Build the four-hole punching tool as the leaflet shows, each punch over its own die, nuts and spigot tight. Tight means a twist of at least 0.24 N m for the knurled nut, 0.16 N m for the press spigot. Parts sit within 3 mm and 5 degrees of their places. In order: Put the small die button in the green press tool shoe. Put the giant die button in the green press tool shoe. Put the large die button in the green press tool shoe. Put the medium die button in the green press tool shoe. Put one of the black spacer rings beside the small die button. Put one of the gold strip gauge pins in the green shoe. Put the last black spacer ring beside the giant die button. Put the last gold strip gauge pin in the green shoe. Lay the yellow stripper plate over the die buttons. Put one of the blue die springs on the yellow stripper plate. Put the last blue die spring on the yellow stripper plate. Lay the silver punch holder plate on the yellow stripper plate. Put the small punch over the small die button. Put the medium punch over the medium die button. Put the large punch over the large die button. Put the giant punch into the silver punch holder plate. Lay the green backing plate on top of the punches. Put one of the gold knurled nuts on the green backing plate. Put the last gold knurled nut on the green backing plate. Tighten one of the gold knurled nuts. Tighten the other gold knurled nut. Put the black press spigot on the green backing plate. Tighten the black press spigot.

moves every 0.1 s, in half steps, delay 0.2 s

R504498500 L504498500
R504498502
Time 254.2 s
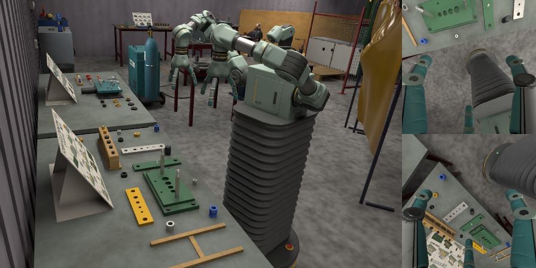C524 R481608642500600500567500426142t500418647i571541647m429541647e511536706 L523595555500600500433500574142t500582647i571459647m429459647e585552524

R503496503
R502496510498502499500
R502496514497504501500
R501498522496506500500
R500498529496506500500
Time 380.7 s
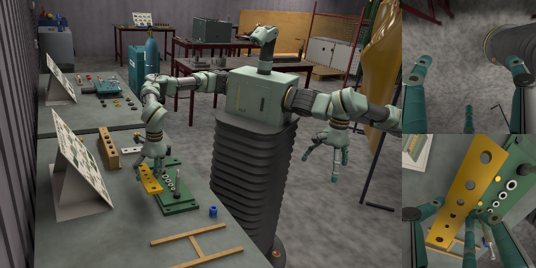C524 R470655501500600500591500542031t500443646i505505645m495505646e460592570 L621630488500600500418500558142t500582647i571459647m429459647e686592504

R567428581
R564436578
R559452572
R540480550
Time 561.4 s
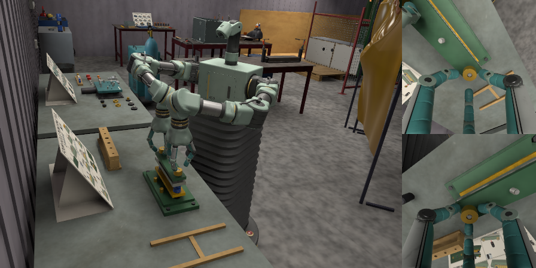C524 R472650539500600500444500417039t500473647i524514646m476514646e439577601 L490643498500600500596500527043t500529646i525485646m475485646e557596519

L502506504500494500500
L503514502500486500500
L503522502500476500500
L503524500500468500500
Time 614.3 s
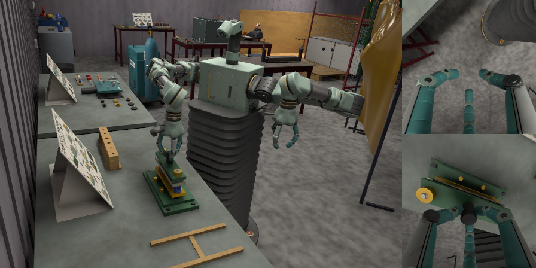C524 R481645519495600502494498600023t500479646i516511646m485511646e461580586 L589629528500600499465500594044t500530647i526485646m474485647e654590544

R493494502499644502500e509518494
R495494504499644502500
R495494504500644500500i480485487m521482484
R495494504500644500500
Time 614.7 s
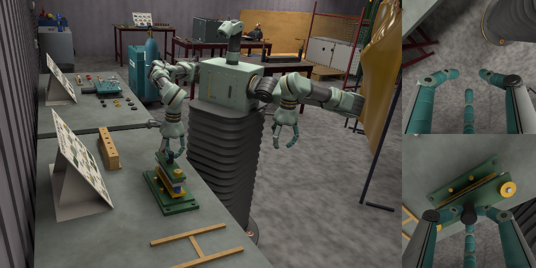C524 R482645519498600504573499569023t500479646i516511646m485511646e462582585 L589629528500600500465500594044t500530647i526485646m474485647e654590544

R495494504500642500500
R494494505500642500500
R495494506500644500500
R494494508500644500500
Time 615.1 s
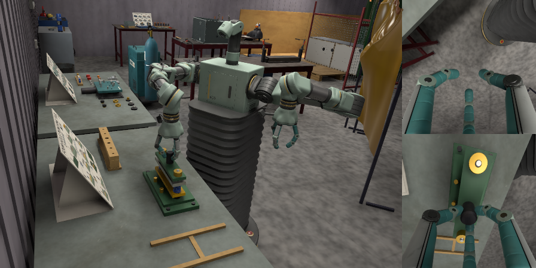C524 R481645519502600504599499488023t500479646i517510646m485510646e461584585 L588629528500600499465500594044t500530647i526485646m474485647e654590544

R496494509500644500500
R497494508500642500500e486520505
R498494509500636500500m520481484e488524503
R498494509501594498500
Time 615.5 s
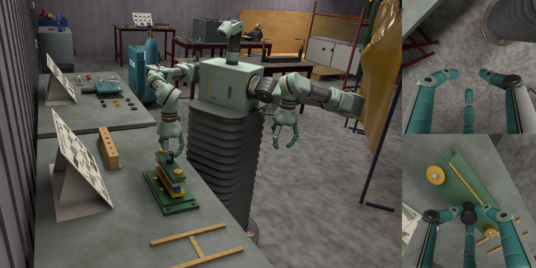C524 R481645519504600501554499416023t500479646i517510646m485510646e458586586 L588629528500600500465500594044t500530647i525485646m474485647e654590544

R498494509501548498500
hold
hold
hold
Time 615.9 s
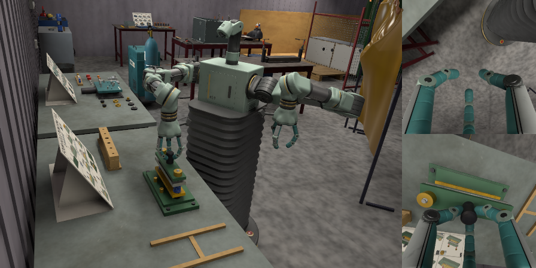C524 R481645519505600500516499401023t500479646i517510646m485510646e456589587 L588629528500600500465500594044t500530647i526485646m474485647e654590544

R501496506500500500500
hold
hold
Ri481485487m520481484
R499498504500500500500
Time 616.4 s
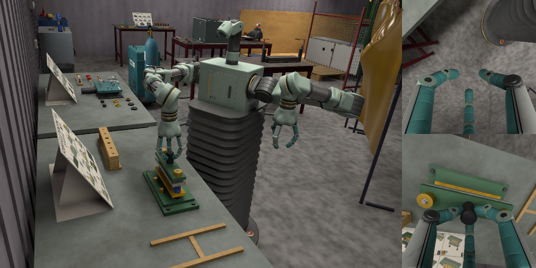C524 R481645519504600500515499401023t500479646i517510646m485510646e456589586 L588629528500600499465500594044t500530647i526485646m474485647e654590544

hold
hold
hold
hold
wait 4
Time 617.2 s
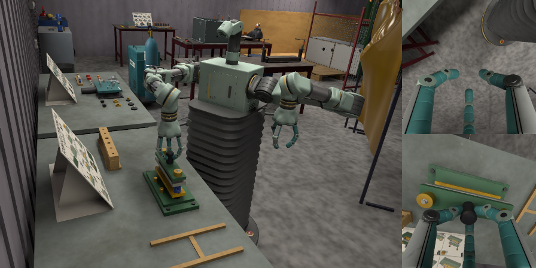C524 R481645518504600500515499401023t500479646i517510646m485510646e457589586 L588629528500600499465500594044t500530647i526485646m474485647e654590544

R500494507500496500500t500511495i489491494m512490492
R500494507498486499500t500501500i499499500m501499500
R500494507498448499500t500499500i501500500m499500500
R498494506498408499500t500497500i502501500m498501500
R499496504500376500500t500496499i503501499m498501499
R501496506500364500500t500495500i504501499m495504499
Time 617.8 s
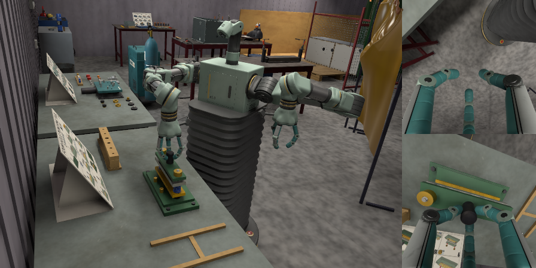C524 R481645519505600500525499403026t500478647i518511646m483511647e456588586 L588629528500600500465500594044t500530647i526485646m474485647e654590544

R502496504500358500500t500497500i505501500m494504499
R499496504500358500500i503501501m495502500
R500496503500358500500
R499496504500358500500
